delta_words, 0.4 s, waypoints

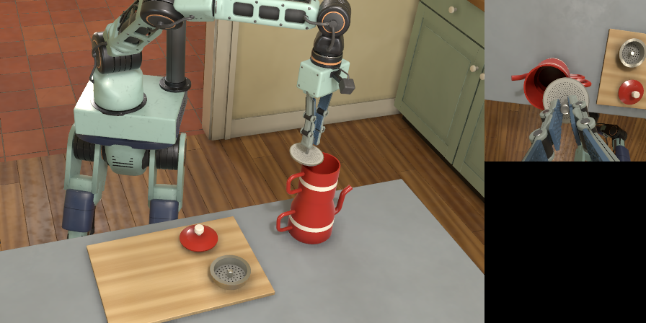R 214 819 1214, -3 100 -5, -73 -5 -69, 12. Camera 1094, 4 59 80, 100 -7 0

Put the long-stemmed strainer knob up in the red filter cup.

R right 13 down 1 away 5 tipaway 1 ccw 6 tipleft 1 close 12
